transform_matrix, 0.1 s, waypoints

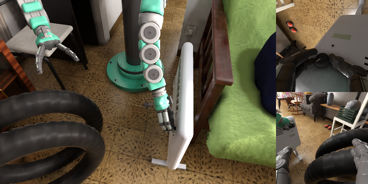R 714 -298 722, 79 48 -38, 55 -83 11, 126, tips 0 -75 146, 12 74 147, -12 74 147. L 901 166 532, 60 33 -73, -79 40 -46, 24, tips 0 22 146, 12 -18 146, -12 -21 146. Camera 1280 31 1220, -64 0 -77, 0 100 0
right matrix: 0.261 0.553 0.791 0.714 0.293 -0.827 0.481 -0.298 0.920 0.106 -0.378 0.722; gripper: 0.126; thumb: 0.000 -0.075 0.146; index: 0.012 0.074 0.147; middle: -0.012 0.074 0.147
left matrix: -0.139 -0.789 0.598 0.901 -0.852 0.403 0.334 0.166 -0.504 -0.463 -0.729 0.532; gripper: 0.024; thumb: 0.000 0.022 0.146; index: 0.012 -0.018 0.146; middle: -0.012 -0.021 0.146

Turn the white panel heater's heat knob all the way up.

right matrix: 0.261 0.553 0.791 0.714 0.293 -0.826 0.481 -0.297 0.920 0.106 -0.378 0.722
left matrix: -0.238 -0.852 0.467 0.901 -0.825 0.431 0.366 0.167 -0.513 -0.298 -0.805 0.533; gripper: 0.010; thumb: 0.000 0.015 0.144; index: 0.012 -0.017 0.146; middle: -0.012 -0.017 0.145
